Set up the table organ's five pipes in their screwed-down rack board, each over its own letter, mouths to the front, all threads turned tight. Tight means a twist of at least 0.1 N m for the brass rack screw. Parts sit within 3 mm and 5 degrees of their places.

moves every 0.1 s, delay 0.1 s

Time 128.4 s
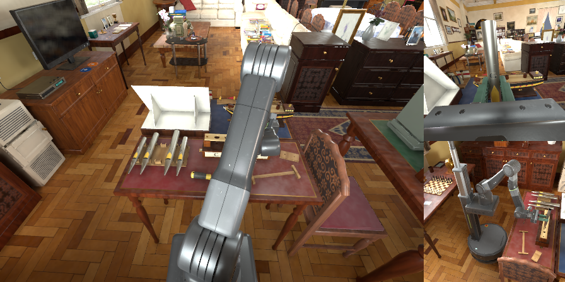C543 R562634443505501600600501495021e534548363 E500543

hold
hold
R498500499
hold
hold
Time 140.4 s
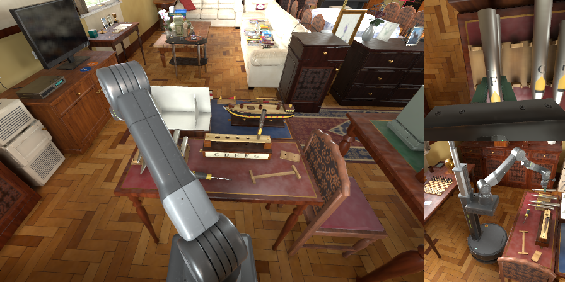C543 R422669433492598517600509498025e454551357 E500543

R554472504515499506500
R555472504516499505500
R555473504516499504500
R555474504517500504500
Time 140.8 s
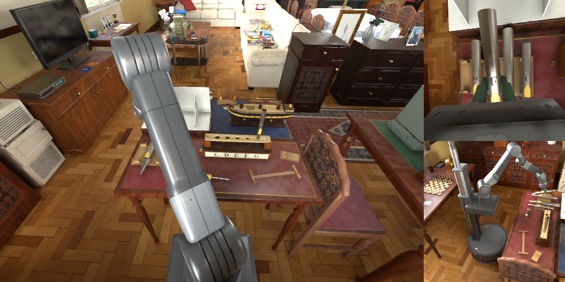C543 R446657436483590539598517503025e470536351 E500543

R556475504518501504500
R557476504518501503500
R559478505518502502500
R560480506519503501500
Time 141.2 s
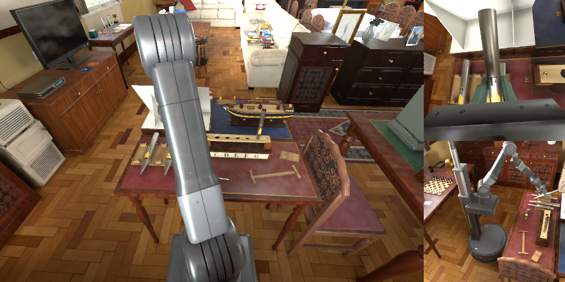C543 R471647438480575563598521506025e483528346 E500543

R562481505519503500500
R563482505519503499500
R563484505520504498500
R563486504520506497500
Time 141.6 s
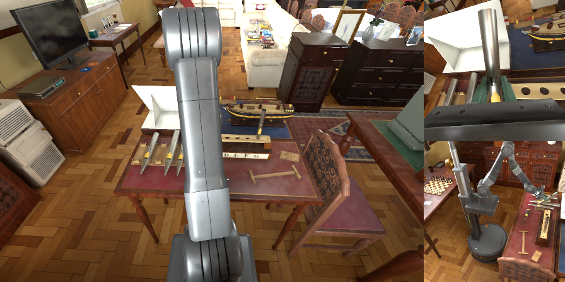C543 R498639441484554583598518508025e496528347 E500543

R563487503520506496500
R563487503520506495500
R564489503521507494500
R562490503521507494500
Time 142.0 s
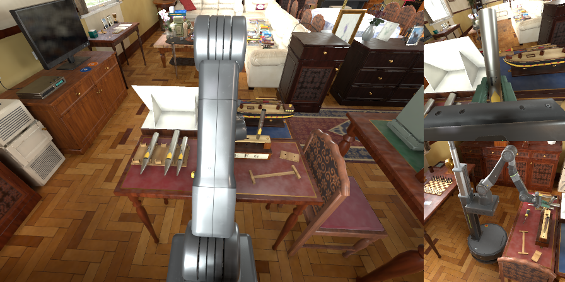C543 R526634442495527596600509503025e510534355 E500543

R556491502519507494500
R548492501517506494500
R533494500512504496500
R520496500508503498500
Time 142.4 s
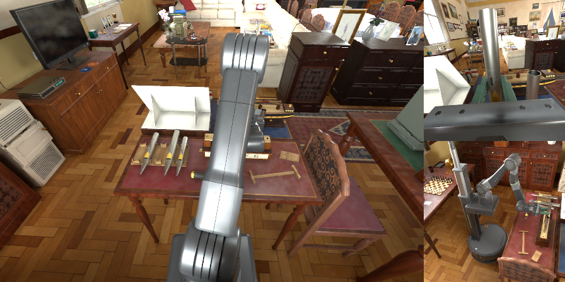C543 R547631443504503600600501496025e522543362 E500543

R509498499
R502499499501500499500
hold
hold
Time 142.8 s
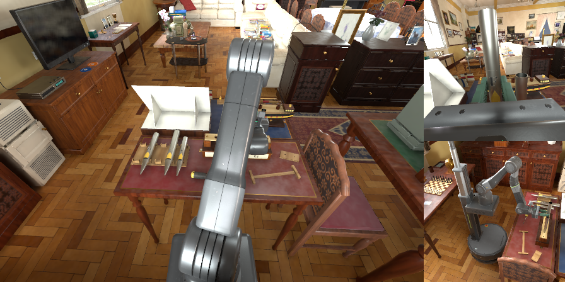C543 R550631443505500600600500495025e524544364 E500543

hold
hold
R498499499
R497499499
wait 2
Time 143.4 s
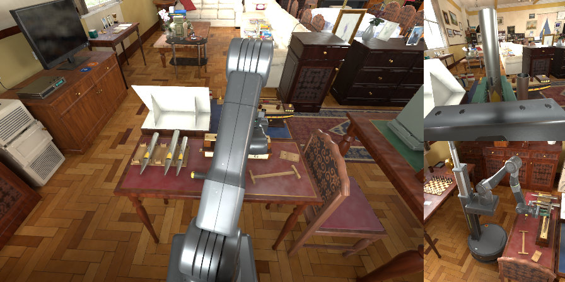C543 R549631443505500600600500495025e524544364 E500543

hold
R500504499
R500509499
R499517499
R499523499
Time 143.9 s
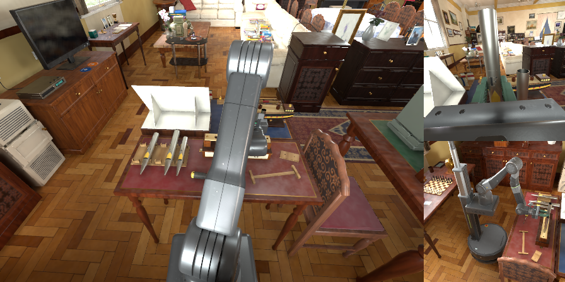C543 R549635443505500600600500495025e525548367 E500543

R500526499
R500526499
R499522499
R499517499
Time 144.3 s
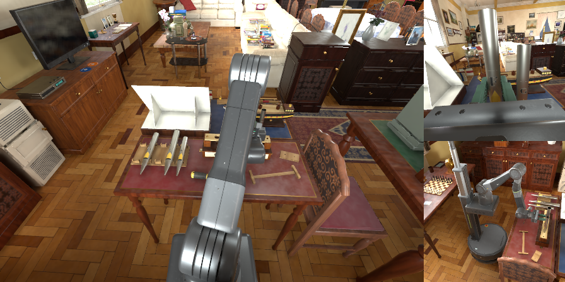C543 R549647443505500600600500495025e526557374 E500543

R499510499
R499505499
R499502498499500500500
R500501498498500500500
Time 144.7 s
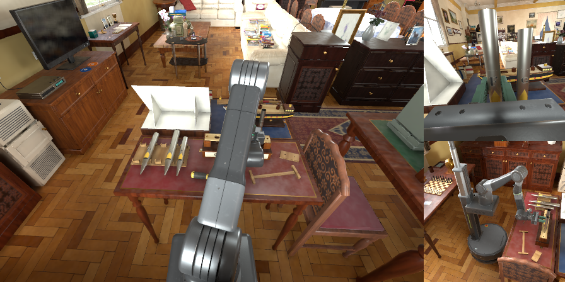C543 R549650443505500600600500495025e527560375 E500543

R500502498
R499503498
R499502498
hold
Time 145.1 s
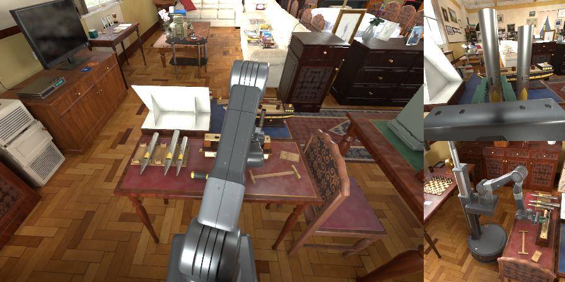C543 R549651443505501600600499495025e527561376 E500543

hold
R499499499500500500500
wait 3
R500499499500500500510
R500499499500500500509
hold
hold
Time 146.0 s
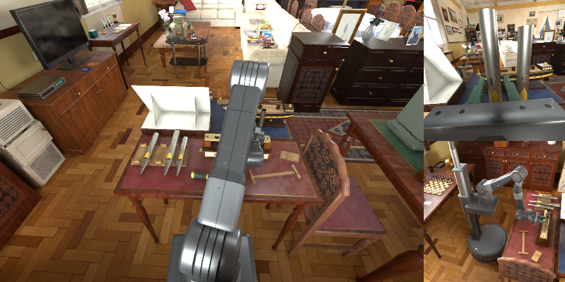C543 R549651443505501600600500495035e527561376 E500543

R499499499
hold
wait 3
R499500494
R499501488499500501511
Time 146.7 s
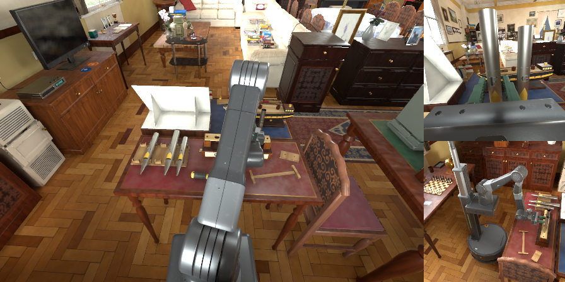C543 R549651443505501600600500495034e527561376 E500543

R497500480498500501500
R492499475496499501500
R481502476491498502500
R469505481485497503500
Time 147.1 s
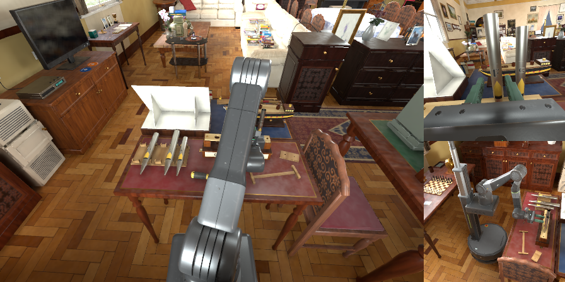C543 R545652433504509600600502496045e526556373 E500543

R454507490477495504500
R443510496472494505500
R438512499470495504500
R437513500469495503500
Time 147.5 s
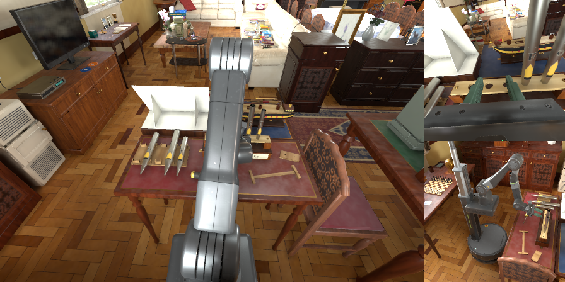C543 R522656431495546588600508502045e508540363 E500543

R437514499469496502500
R439516498469497501500
R440519498469498500500
R442520497469500499500
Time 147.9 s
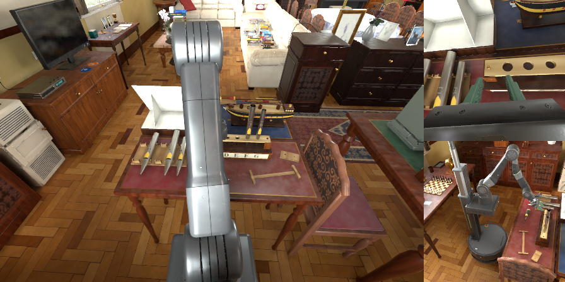C543 R495664431490581558599511502045e491534355 E500543

R442521496469501497500
R443522496470501496500
R450520497473501496500
R459517497477501496500
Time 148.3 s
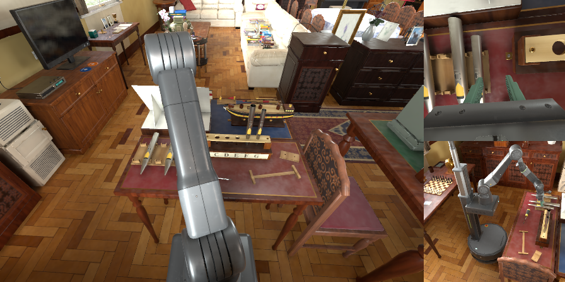C543 R470673430496598518600504496045e476543361 E500543

R472512497484501497500
R483508498490501498500
R493503498495501499500
R499500499
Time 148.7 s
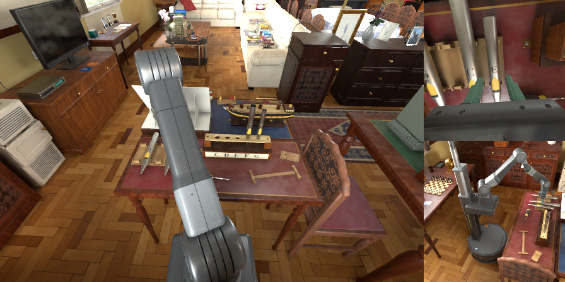C543 R461677429501600500600499494045e470551365 E500543

hold
hold
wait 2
R502500499
R503500499
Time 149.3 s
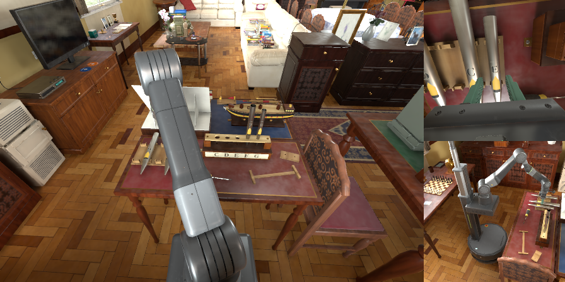C543 R461677429500600500600500494045e470551366 E500543

hold
hold
hold
R501504500
R501512500
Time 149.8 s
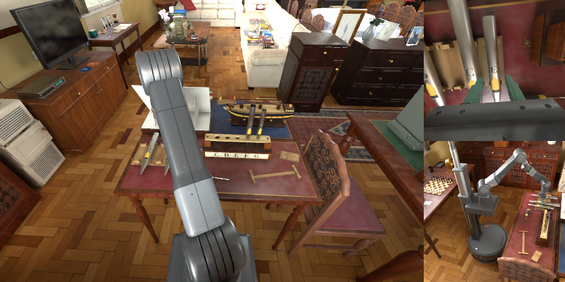C543 R462677429500600500600500494045e470551366 E500543

R500522500
R500528500
R501528500500499500500
R501523500
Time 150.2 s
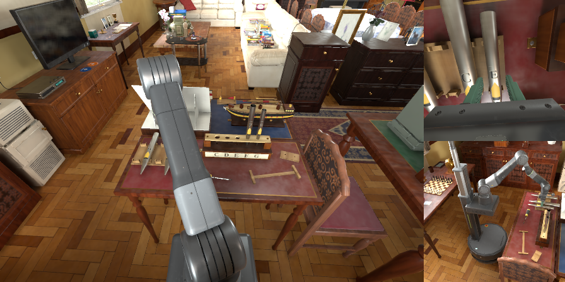C543 R462688430500600500600500494045e468559371 E500543

R501516499
R501509499
R500503499
hold
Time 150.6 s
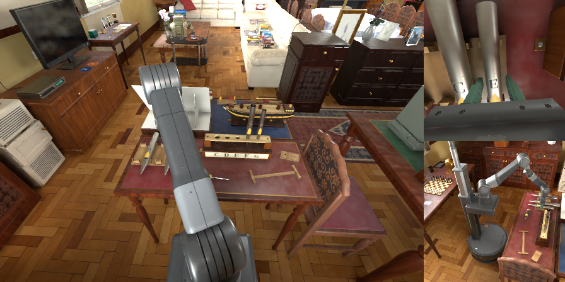C543 R462694430500600500600500495045e467562373 E500543

hold
R501499499500500501460
R501499499500500501460
R501499500500500500460
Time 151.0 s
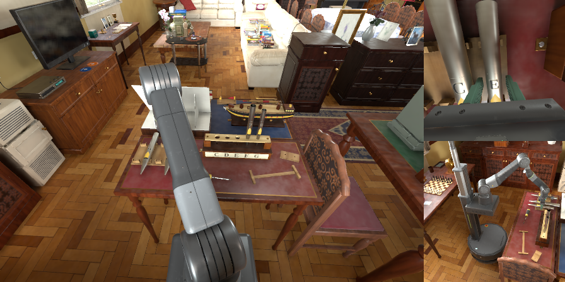C543 R462694430500600500600500495045e467562373 E500543

hold
R501499499500500500467
hold
hold
hold
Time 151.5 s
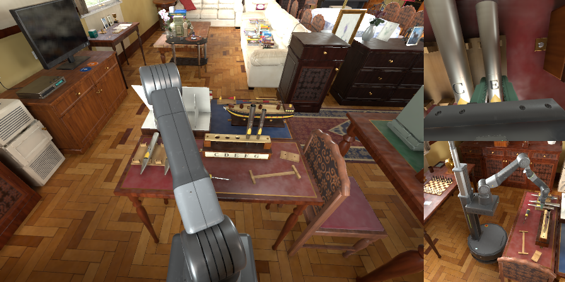C543 R462694430500600500600500495029e467562373 E500543

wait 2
R500495499
R500490499
R501482499
R502475499501500500500
R506467501504500501500
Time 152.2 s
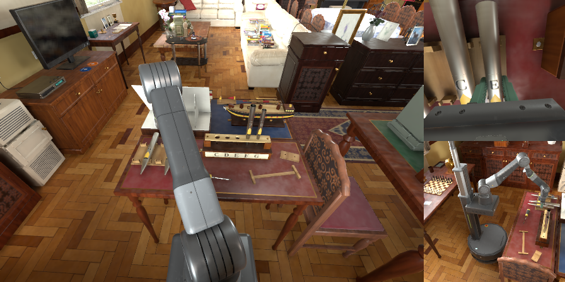C543 R462689430500600500600500495029e469557370 E500543

R512462502508500503500
R520460504513500504500
R527460506518500505500
R534459508522500505500
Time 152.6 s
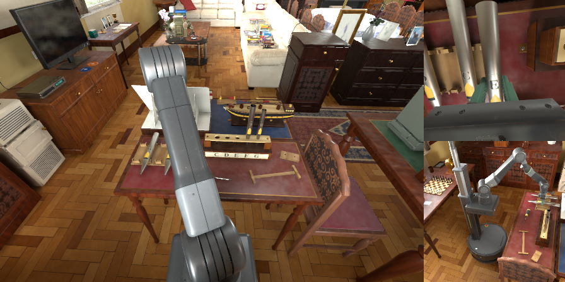C543 R468673431495599516600506495029e477542360 E500543

R539458509525500505500
R542459509527500504500
R543460509528501503500
R545462510529502501500
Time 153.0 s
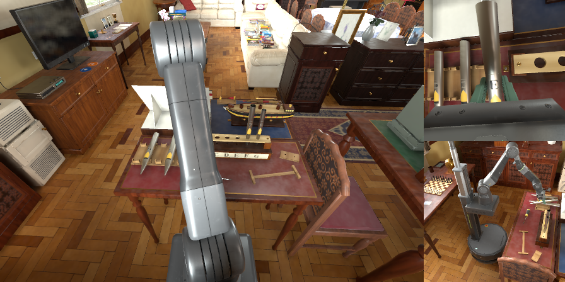C543 R485655436488585552599514499029e489530349 E500543

R548465510530503499500
R552468509530503498500
R555471509531504497500
R555476509531505495500
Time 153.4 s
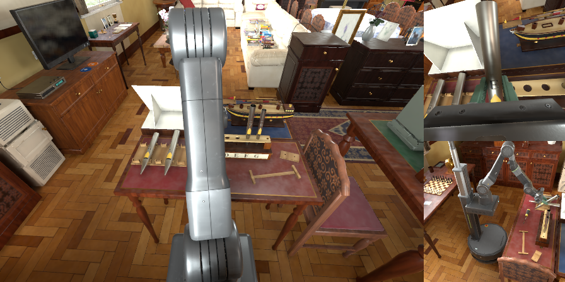C543 R507640440492553584599513502029e500528349 E500543

R555479508530505493500
R549484506527505493500
R541488504524505494500
R528492502517504496500
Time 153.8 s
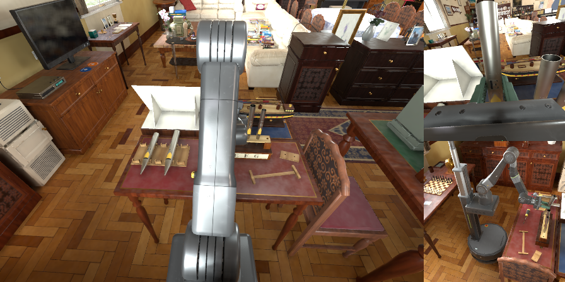C543 R529631444502514599600503498029e511538360 E500543

R517495501510503497500
R507497500505501499500
R502500499502500500500
hold
